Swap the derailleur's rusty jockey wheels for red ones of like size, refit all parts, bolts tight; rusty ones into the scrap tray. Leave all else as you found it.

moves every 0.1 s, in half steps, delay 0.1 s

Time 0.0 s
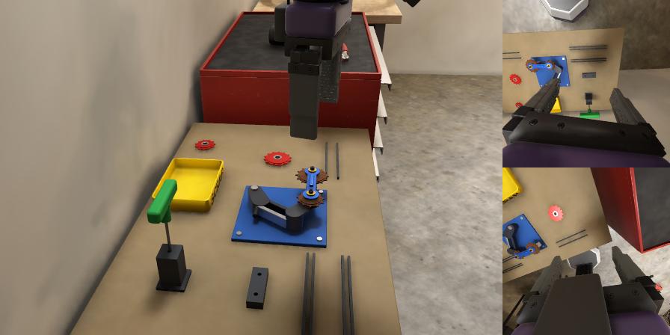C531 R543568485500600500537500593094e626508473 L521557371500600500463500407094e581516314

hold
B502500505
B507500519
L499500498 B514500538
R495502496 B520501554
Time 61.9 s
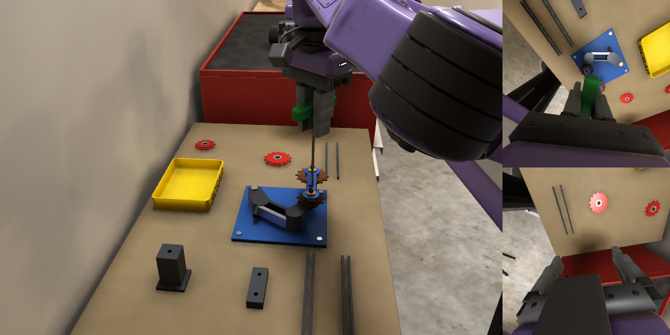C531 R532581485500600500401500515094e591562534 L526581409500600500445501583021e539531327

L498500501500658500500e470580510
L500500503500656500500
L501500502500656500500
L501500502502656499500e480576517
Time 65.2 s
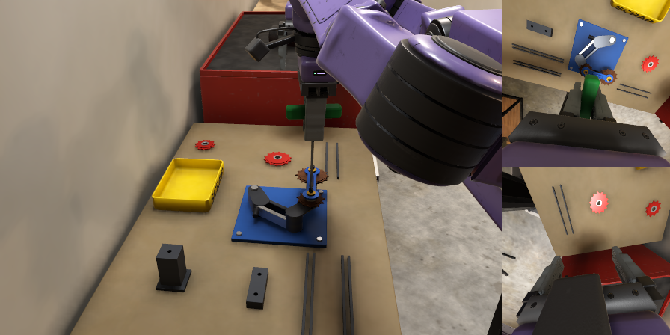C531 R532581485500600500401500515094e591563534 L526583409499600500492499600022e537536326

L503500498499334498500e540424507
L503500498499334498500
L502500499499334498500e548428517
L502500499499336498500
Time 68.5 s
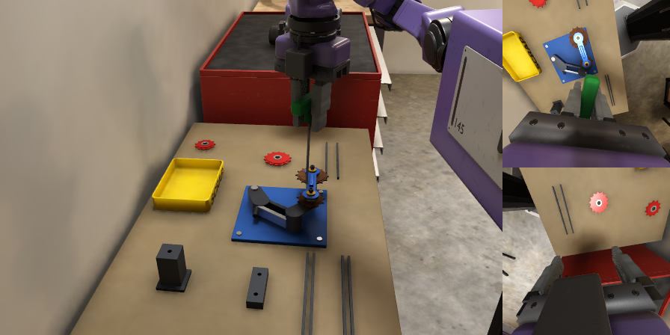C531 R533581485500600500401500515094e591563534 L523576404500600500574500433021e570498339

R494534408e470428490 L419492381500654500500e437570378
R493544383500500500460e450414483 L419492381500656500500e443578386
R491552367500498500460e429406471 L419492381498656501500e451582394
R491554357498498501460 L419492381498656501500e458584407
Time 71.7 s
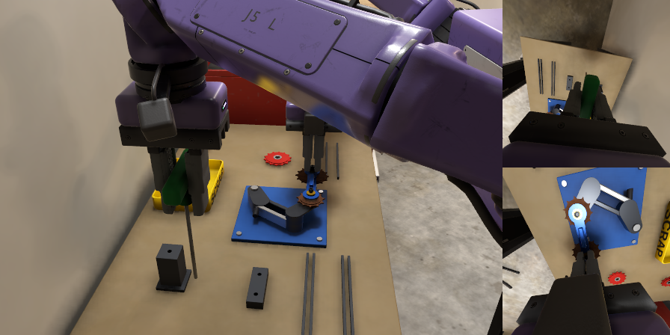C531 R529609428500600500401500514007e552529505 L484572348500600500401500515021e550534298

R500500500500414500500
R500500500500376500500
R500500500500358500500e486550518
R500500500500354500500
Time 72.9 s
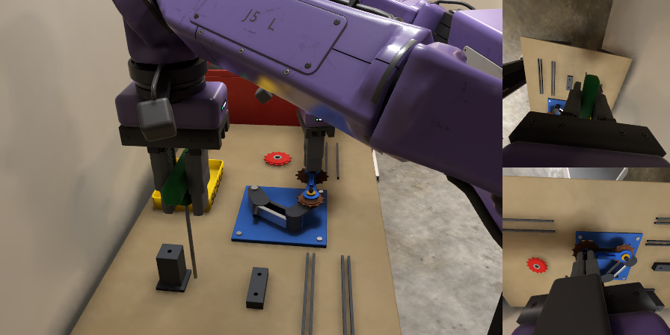C531 R529609428500600500517500401007e547545510 L484572348500600500401500515021e550534298

R500500500499350498500e494542505
R500500500499350498500
R500500500500358500500
R500498500500394500500
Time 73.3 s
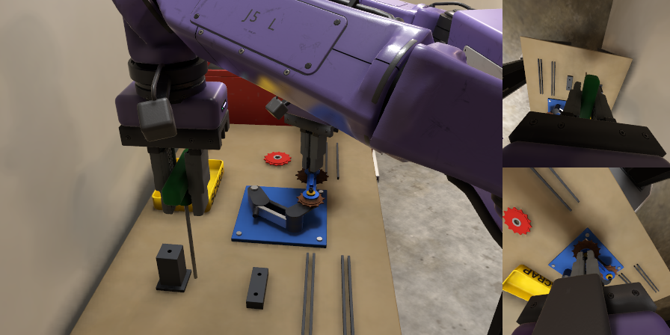C531 R529609428500600500582500442007e546552510 L484572348500600500401500515021e550534298

R500496500
R500496500500472500500
R500496500
hold
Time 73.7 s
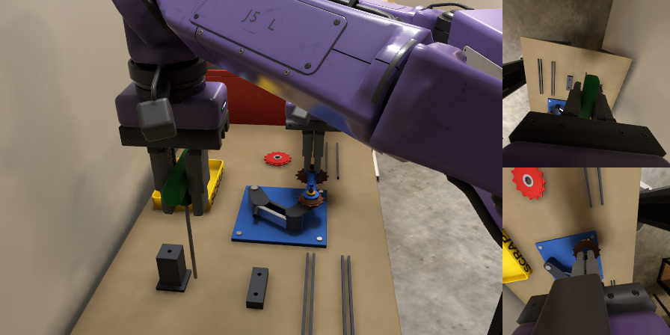C531 R529609428500600500599500484007e546554510 L484572348500600500401500515021e550534298

hold
hold
R500494500
R500484497500504500500e499496498
R497464492500522500500e497480492
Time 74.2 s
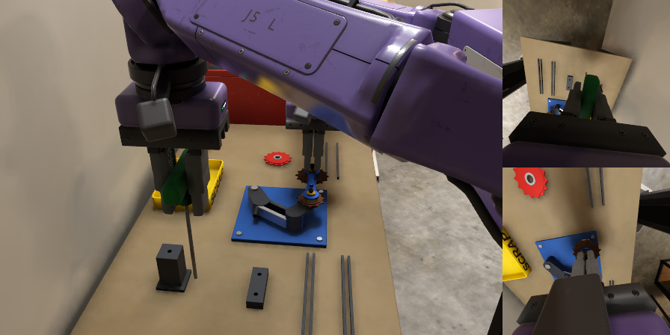C531 R529608428500600500599500485007e546554510 L484572348500600500401500515021e550534298

R492448483500546500500e492464483
R481450461500582500500
R470464440500612500500
R462486421500632500500e460438423
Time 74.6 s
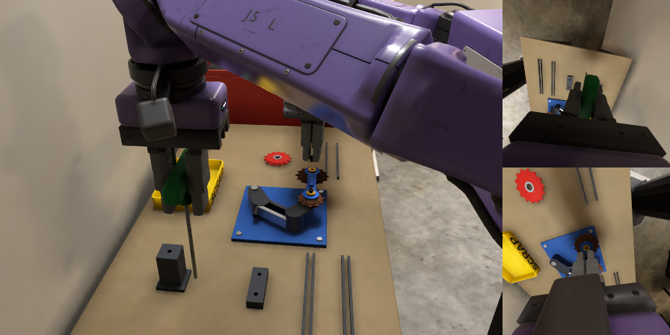C531 R528602426500600500594500467007e545550508 L484572348500600500401500515021e550534298

R457502412500642500500e459444411
R455514409500646500500e462450409
R455520409500648503500e467452402
R455522409500648503500e473452400
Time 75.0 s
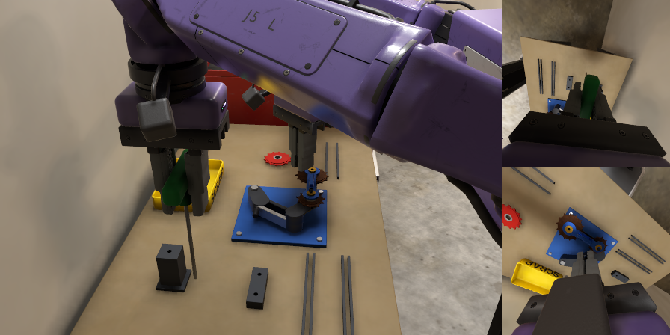C531 R522601414501600501550500414007e539541496 L484572348500600500401500515021e550534298

R455522409500648503500e480454395
R454522407500648503500e485456392
R454522407498648501500e491462387
R454522407498648501500e496466384
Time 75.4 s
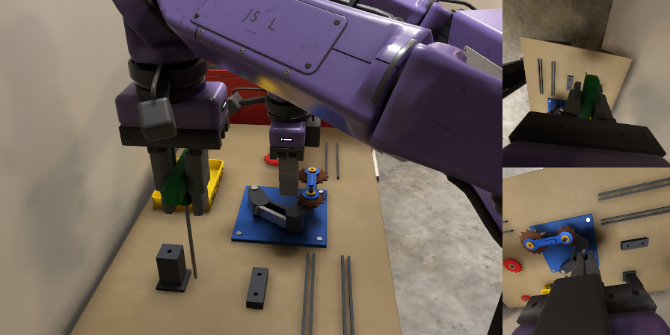C531 R515604400501600501475501403007e535534480 L484572348500600500401500515021e550534298

R457522408498648501500e502472382
R457522408500648500500e507478378
R456524411500644500500e511488380
R464534425498630501500e510498396
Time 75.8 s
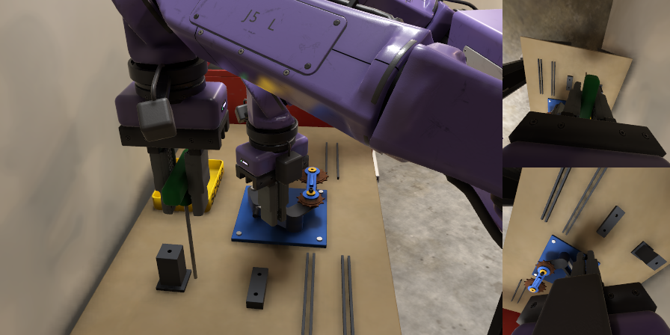C531 R509608386501600501415501448007e535529462 L484572348500600500401500515021e550534298

R473542443500610503500e509506418
R483534468500574503500
R491522484
hold
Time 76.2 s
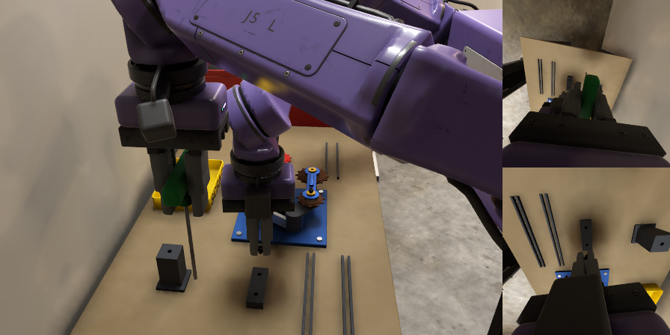C531 R504613376500600501400500507007e536529448 L484572348500600500401500515021e550534298

hold
hold
hold
R503514500
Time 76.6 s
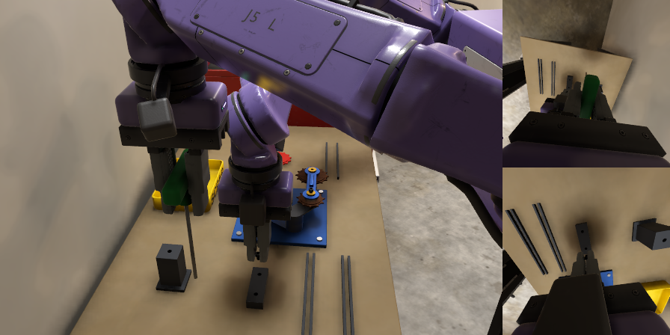C531 R503614375500600500401500515007e537529447 L484572348500600500401500515021e550534298

R503526500
R501538502
R501542502
R500534500
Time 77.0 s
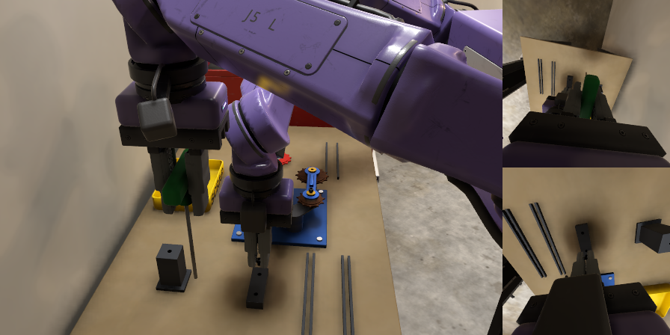C531 R503619375500600500401500514007e536531446 L484572348500600500401500515021e550534298

R500522500
R500512500
R500508500
hold
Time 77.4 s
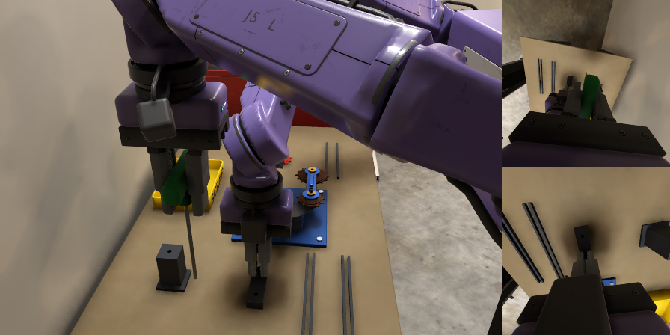C531 R503622375500600500401500514007e535532445 L484572348500600500401500515021e550534298

hold
hold
R501500502
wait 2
R500504500
R500506500
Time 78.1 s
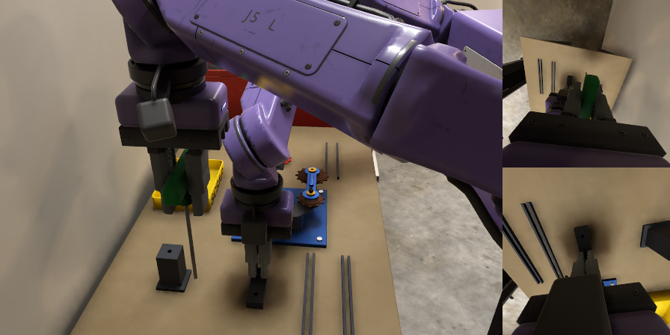C531 R504622376500600500401500514007e535532445 L484572348500600500401500515021e550534298

R500508500
R500506500500502500513
hold
hold
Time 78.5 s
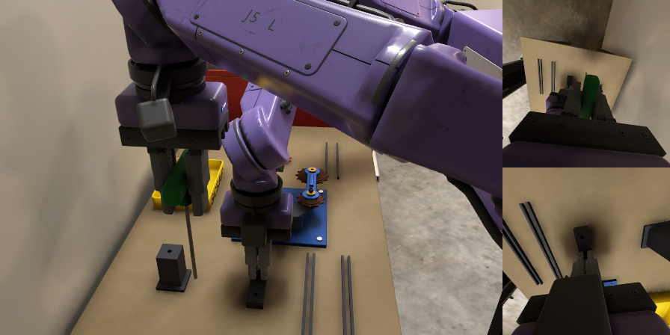C531 R503623376500600500401500515016e535533445 L484572348500600500401500515021e550534298

hold
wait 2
R500492500
R501482502
R507462510
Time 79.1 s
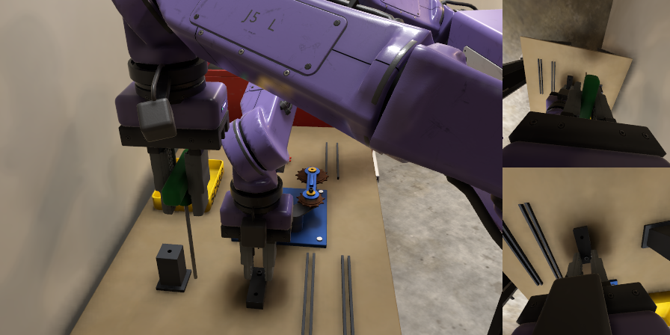C531 R503623376500600500401500515020e535533445 L484572348500600500401500515021e550534298

R518444524
R538436554e519444566
R558438584
R571442606
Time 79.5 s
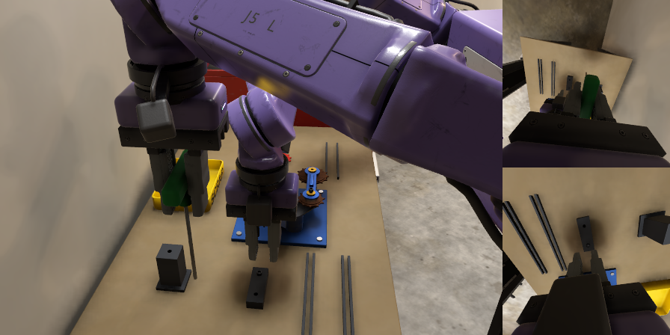C531 R506615380500600500401500515020e537528449 L484572348500600500401500515021e550534298

R580446618
R584446620
R584450617e561450622
R571464599e553466605
